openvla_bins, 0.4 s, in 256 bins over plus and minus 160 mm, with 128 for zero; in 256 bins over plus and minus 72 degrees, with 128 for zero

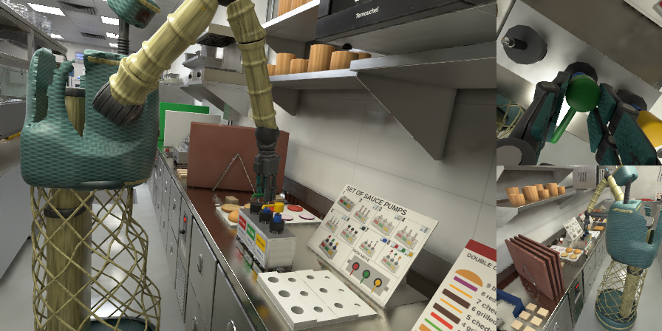R 66 108 1198, 0 96 27, 58 22 -78, 32. Base. Camera 544, 11 -98 -19

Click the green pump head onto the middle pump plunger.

127 137 130 128 128 128 50 128 128 128
